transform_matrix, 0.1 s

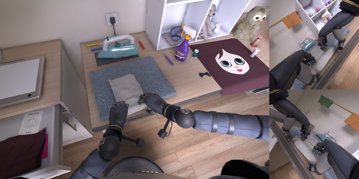R 420 -77 774, 34 30 -89, 66 60 45, 41, tips 15 19 124, 21 75 125, 4 75 125, -12 76 122, -27 78 109. L 390 24 774, 45 -8 -89, -88 16 -45, 40, tips 15 -20 124, 21 -74 126, 4 -75 126, -13 -75 122, -27 -77 109. Base. Head -4 55. Camera 122 -5 1362, 57 -4 -82, -7 -100 0
right matrix: -0.674 0.658 0.336 0.420 0.739 0.603 0.300 -0.077 -0.006 0.451 -0.893 0.774; gripper: 0.041; thumb: 0.015 0.019 0.124; index: 0.021 0.075 0.125; middle: 0.004 0.075 0.125; ring: -0.012 0.076 0.122; little: -0.027 0.078 0.109
left matrix: -0.180 -0.877 0.445 0.390 -0.984 0.160 -0.083 0.024 0.002 -0.453 -0.892 0.774; gripper: 0.040; thumb: 0.015 -0.020 0.124; index: 0.021 -0.074 0.126; middle: 0.004 -0.075 0.126; ring: -0.013 -0.075 0.122; little: -0.027 -0.077 0.109
base: 0.000 0.000 0.000
head: -0.070 0.960

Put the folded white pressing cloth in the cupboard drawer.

right matrix: -0.691 0.673 0.266 0.423 0.723 0.642 0.256 -0.074 0.001 0.369 -0.929 0.775; gripper: 0.044; thumb: 0.015 0.018 0.124; index: 0.021 0.077 0.125; middle: 0.004 0.076 0.125; ring: -0.012 0.077 0.122; little: -0.027 0.079 0.109
left matrix: -0.197 -0.910 0.366 0.393 -0.980 0.182 -0.077 0.022 0.003 -0.374 -0.928 0.776; gripper: 0.043; thumb: 0.015 -0.018 0.124; index: 0.021 -0.076 0.126; ring: -0.013 -0.076 0.122; little: -0.027 -0.078 0.109
head: -0.071 0.960
